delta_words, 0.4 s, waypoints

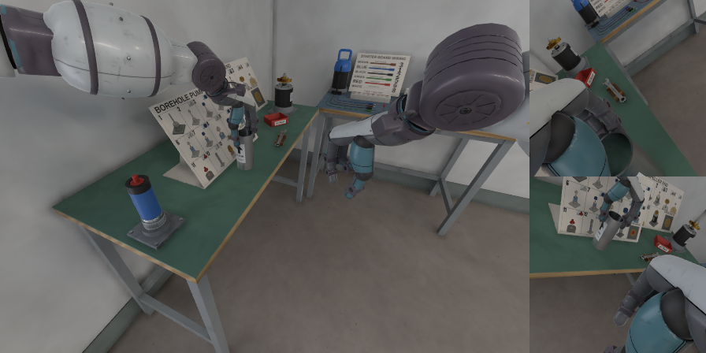R 158 284 354, -1 100 -1, -36 0 93, 16, tips 21 33 153, 23 84 155, 9 54 93. L -69 325 648, 0 100 1, -46 0 -89, 50, tips 21 -22 153, 34 -92 155, 9 -91 154. Base. Camera 494, 0 60 80, 100 0 0

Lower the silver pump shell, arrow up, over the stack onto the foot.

R left 1 up 1 near 1 tipaway 0 close 1t500500500i500499500m500500500 L left 58 up 67 near 56 ccw 13 close 15t501481497i498511498m500510497 B499500500
